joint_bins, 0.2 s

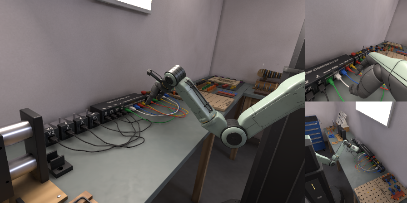R joints 70 32 102 -41 -97 75, 179 -665 112, 10 -49 -87, -90 -41 13, 21, tips 19 28 149, 20 84 150, 8 53 86, -13 49 79. Torso joints 468. Base. Camera 936 -134 425, -79 -53 -33, -58 81 9

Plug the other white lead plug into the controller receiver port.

132 121 157 145 117 80 45 128 128 128 128 128 128 128 128 129 128 128 128 128 128 128 128
